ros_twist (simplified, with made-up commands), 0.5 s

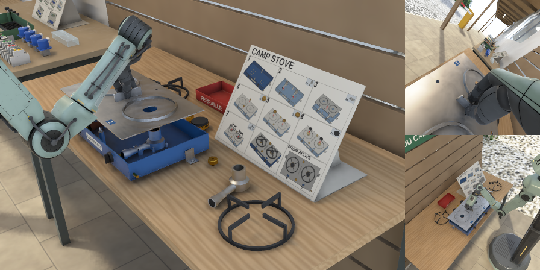R 553 144 975, 17 9 -98, 1 100 10, 0, tips 21 47 148, 28 65 150, 5 65 150, -16 66 144. Base. Camera -78 -1112 1558, 51 72 -47, 79 -61 -6

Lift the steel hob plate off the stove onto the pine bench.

twist: {linear: {x: -0.002, y: 0.198, z: -0.014}, angular: {x: 0.00, y: 0.00, z: 0.00}}
gripper: {position: 0.000}
thumb: {thumb_x: 0.000, thumb_y: 0.000, thumb_z: 0.000}
index: {index_x: 0.000, index_y: 0.000, index_z: 0.000}
middle: {middle_x: 0.000, middle_y: 0.000, middle_z: 0.000}
ring: {ring_x: 0.000, ring_y: 0.000, ring_z: 0.000}
cmd_vel: {linear: {x: 0.000, y: 0.000}, angular: {z: 0.000}}
